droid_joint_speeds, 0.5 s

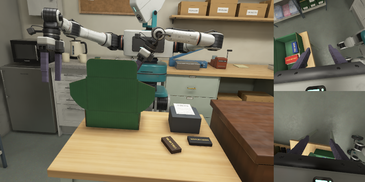R joints 110 42 -102 55 -81 89 -75, 623 -395 192, 20 0 -98, -98 5 -20, 84. L joints 99 23 -86 103 105 -66 -18, 400 -78 163, -1 -50 -87, -99 13 -6, 75. Torso joints 383. Base. Camera 1373 21 417, -94 -6 -32, -8 100 3

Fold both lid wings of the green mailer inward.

[-0.05, -0.27, 0.03, -0.11, 0.01, -0.02, 0.16, 0.34, -0.13, 0.45, 0.06, -0.29, 0.02, -0.02, -0.58, 0.41, 0.001, 0.000, 0.000, 0.000]
